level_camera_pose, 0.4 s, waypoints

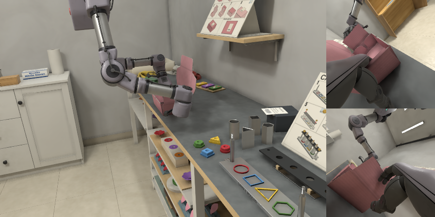R 57 422 1320, 20 56 80, -15 -79 59, 57, tips 15 11 125, 24 82 125, 5 83 125, -14 83 122, -36 83 110. L -27 503 1610, 11 99 0, -17 1 99, 96, tips 15 12 123, 26 -106 124, 5 -107 124, -16 -106 122, -39 -101 104. Base. Camera 1318, -3 33 94, 100 8 0
R514606580520556580485421559057t500500500i500500500m500500500r500500500l500500500 L493626652511599500483501599096t500500500i500500500m500500500r500500500l500500500 B500500500

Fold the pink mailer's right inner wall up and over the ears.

R512606589536546581487416553058t500499500i500501501 L493627653510599503483499599096i501497498m500503502r500501500l500499500
